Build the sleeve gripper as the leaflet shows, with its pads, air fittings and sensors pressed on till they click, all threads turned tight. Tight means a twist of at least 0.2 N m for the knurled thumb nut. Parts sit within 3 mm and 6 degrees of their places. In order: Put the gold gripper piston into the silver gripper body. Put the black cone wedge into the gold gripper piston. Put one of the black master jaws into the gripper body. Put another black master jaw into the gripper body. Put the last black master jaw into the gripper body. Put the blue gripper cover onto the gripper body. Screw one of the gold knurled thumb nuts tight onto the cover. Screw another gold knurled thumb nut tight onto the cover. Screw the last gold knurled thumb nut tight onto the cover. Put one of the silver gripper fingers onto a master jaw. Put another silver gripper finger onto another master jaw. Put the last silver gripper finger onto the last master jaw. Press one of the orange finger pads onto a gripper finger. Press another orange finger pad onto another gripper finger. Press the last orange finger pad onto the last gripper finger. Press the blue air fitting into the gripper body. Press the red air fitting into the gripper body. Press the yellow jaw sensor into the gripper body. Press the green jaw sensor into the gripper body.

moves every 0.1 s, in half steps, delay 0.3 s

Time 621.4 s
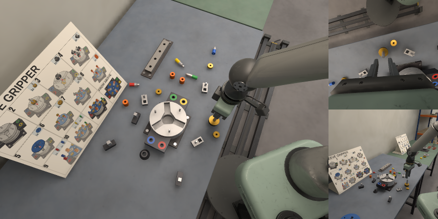C567 R548651309500600500444500417028e599524277

hold
hold
R500524500
R500546500
R498548502
R500538500
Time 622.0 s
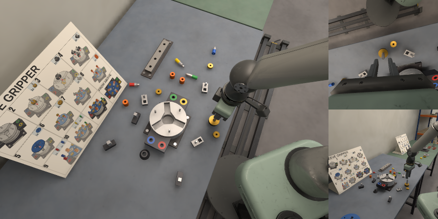C567 R549651308500600500444500417028e599524277

R500522500
hold
R500500500
R500500500500500500472
hold
